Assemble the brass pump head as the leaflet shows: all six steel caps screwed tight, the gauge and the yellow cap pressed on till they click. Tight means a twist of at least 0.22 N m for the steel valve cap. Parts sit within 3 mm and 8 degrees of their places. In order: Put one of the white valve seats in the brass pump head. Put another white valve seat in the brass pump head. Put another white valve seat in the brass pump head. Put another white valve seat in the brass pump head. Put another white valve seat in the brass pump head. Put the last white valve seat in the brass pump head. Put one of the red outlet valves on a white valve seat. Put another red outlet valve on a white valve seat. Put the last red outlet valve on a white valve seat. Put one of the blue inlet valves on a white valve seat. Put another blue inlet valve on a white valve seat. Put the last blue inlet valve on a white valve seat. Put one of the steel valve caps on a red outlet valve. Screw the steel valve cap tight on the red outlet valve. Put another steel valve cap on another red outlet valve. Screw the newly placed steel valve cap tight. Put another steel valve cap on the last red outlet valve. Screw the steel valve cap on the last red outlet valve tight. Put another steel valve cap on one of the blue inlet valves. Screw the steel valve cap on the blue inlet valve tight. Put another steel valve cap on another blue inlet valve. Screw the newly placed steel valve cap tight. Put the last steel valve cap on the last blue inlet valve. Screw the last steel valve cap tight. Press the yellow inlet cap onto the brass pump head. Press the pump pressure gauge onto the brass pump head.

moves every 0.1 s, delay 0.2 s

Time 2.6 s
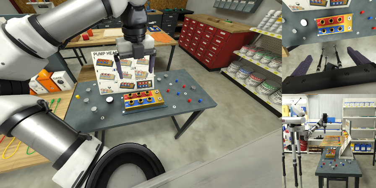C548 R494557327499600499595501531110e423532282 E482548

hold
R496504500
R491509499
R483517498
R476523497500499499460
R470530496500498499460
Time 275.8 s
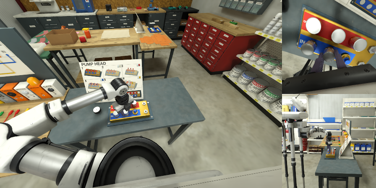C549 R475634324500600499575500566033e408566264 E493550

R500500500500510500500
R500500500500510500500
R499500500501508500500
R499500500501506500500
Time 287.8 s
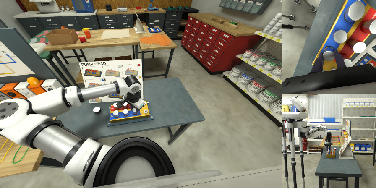C549 R489633327501600499439501579033e413562280 E493550

R499503499501562501500
R499503499501562500500
R499503499500562500500
R499503499500561500500
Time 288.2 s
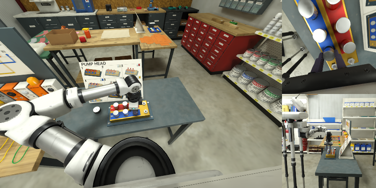C549 R489632327500600499523501597033e413564280 E493550

R499503499501561500500
R499503499501562500500
R499503499500562500500
R499503499500561500500
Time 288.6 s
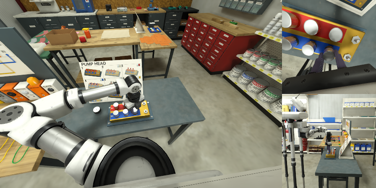C549 R489632326500600499590500543033e412566280 E493550

R499503499500559500512
R499503499500549500500
R499503499500534500500
R499503499500508500500e499506499
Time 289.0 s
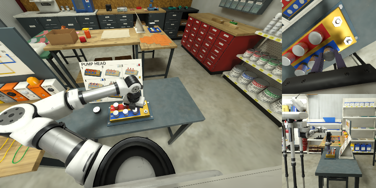C549 R489633326500600499591500460032e412567280 E493550

R500501500501482500500
R500500500501459500500
R500500500500446500500
R500500500499440500500
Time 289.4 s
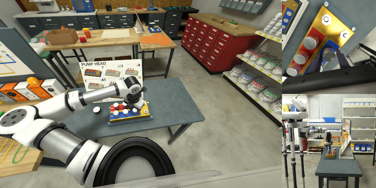C549 R489634326500600500592500460044e412569280 E493550

R500500500500439500500
R500499500500439500500
R500499500500439499500
R500499501500439499500
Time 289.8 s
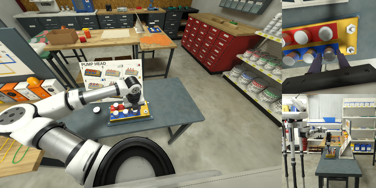C549 R489634326499600499589501545044e412566280 E493550

R500499501500439500500e500498500
R500500500500439500500
R501500500500439500500
R500500500500439500500
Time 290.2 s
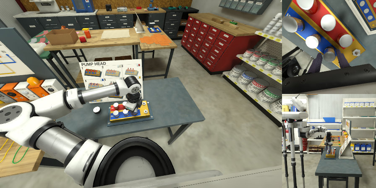C549 R489633326500600499521501598044e413564280 E493550

R500500500500439500500
R500500500500439499500
R500500500500439499500
R500500500500439500500
